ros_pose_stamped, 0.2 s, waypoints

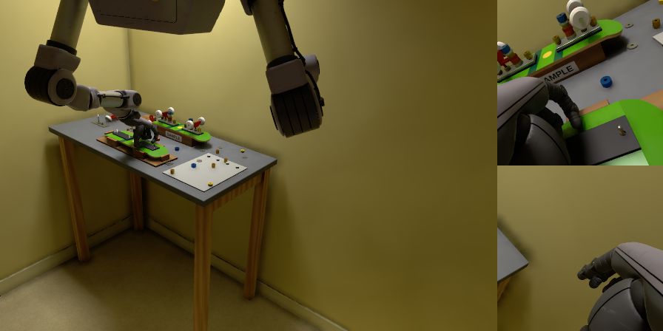R 306 -329 1006, 0 0 -100, 100 0 0, 96, tips 15 -12 123, 26 105 124, 5 106 125, -16 106 122, -40 102 103. L 265 246 816, -3 -14 -99, -100 9 1, 26, tips 15 -19 108, 23 -75 110, 5 -44 72, -11 -41 63, -27 -38 57. Base. Camera -774 -517 1348, 86 28 -43, 34 -94 8
right_pose: {position: {x: 0.3064, y: -0.3293, z: 1.0059}, orientation: {x: 0.707, y: 0.707, z: 0.000, w: 0.000}}
right_gripper: {position: 0.0960}
right_thumb: {thumb_x: 0.0150, thumb_y: -0.0120, thumb_z: 0.1231}
right_index: {index_x: 0.0259, index_y: 0.1054, index_z: 0.1244}
right_middle: {middle_x: 0.0050, middle_y: 0.1063, middle_z: 0.1253}
right_ring: {ring_x: -0.0161, ring_y: 0.1062, ring_z: 0.1217}
right_little: {little_x: -0.0397, little_y: 0.1020, little_z: 0.1032}
left_pose: {position: {x: 0.2649, y: 0.2456, z: 0.8162}, orientation: {x: 0.673, y: -0.736, z: 0.044, w: 0.058}}
left_gripper: {position: 0.0256}
left_thumb: {thumb_x: 0.0148, thumb_y: -0.0185, thumb_z: 0.1082}
left_index: {index_x: 0.0234, index_y: -0.0746, index_z: 0.1096}
left_middle: {middle_x: 0.0050, middle_y: -0.0436, middle_z: 0.0715}
left_ring: {ring_x: -0.0114, ring_y: -0.0406, ring_z: 0.0629}
left_little: {little_x: -0.0273, little_y: -0.0384, little_z: 0.0571}
base: {forward: 0.0000, left: 0.0000, turn_left: 0.000}

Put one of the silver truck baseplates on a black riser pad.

left_pose: {position: {x: 0.2649, y: 0.2456, z: 0.8312}, orientation: {x: 0.671, y: -0.739, z: 0.039, w: 0.058}}
left_gripper: {position: 0.0254}
left_thumb: {thumb_x: 0.0150, thumb_y: -0.0191, thumb_z: 0.1082}
left_index: {index_x: 0.0230, index_y: -0.0748, index_z: 0.1095}
left_middle: {middle_x: 0.0050, middle_y: -0.0435, middle_z: 0.0736}
left_ring: {ring_x: -0.0115, ring_y: -0.0398, ring_z: 0.0654}
left_little: {little_x: -0.0273, little_y: -0.0377, little_z: 0.0588}
base: {forward: -0.0002, left: -0.0006, turn_left: 0.000}
